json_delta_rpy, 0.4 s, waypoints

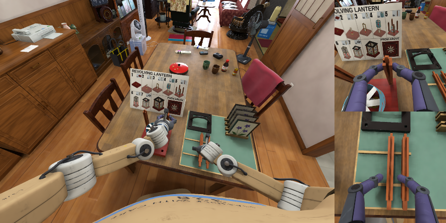R 349 -259 781, 39 -16 -91, -38 -93 0, 32, tips 0 -25 146, 0 24 147. L 509 -85 928, 78 -31 -55, -38 -92 -2, 11, tips 0 10 144, 0 -18 145. Base. Head -9 51. Camera 90 -14 1506, 62 -10 -78, -16 -99 0

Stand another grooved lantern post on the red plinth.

{"right": {"position": {"x": 0.0, "y": 0.0, "z": -0.2}, "thumb": {"thumb_x": 0.0, "thumb_y": -0.2, "thumb_z": 0.0}, "index": {"index_x": 0.0, "index_y": -0.1, "index_z": 0.1}}, "left": {"position": {"x": 0.7, "y": 0.1, "z": -9.2}, "rotation": {"roll": -0.1, "pitch": 0.0, "yaw": 0.0}, "grip": 0.00, "thumb": {"thumb_x": 0.0, "thumb_y": -25.1, "thumb_z": -15.1}, "index": {"index_x": 0.0, "index_y": 40.9, "index_z": -25.0}}, "head": {"pan": -0.1, "tilt": 0.0}}
